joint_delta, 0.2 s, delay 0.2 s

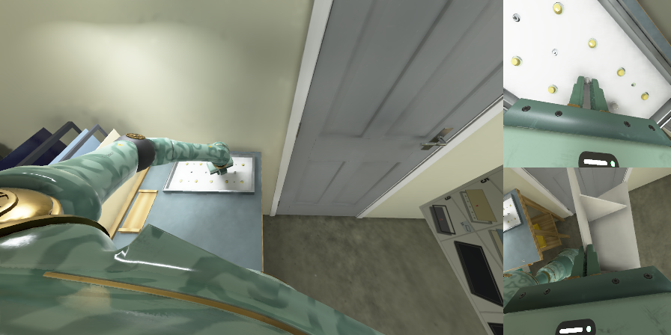R joints 50 114 -39 118 -87 81 -26, 324 -463 457, 39 19 -90, 26 -96 -9, 3. L joints 57 37 -96 62 69 -63 -67, 505 366 11, 22 26 -94, 77 -64 1, 13. Torso joints 559. Base. Head 22 51. Camera 88 28 679, 58 24 -78, 37 -93 0

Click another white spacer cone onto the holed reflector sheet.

R501502499501501499500497 L528547507596529435532517 B500500500
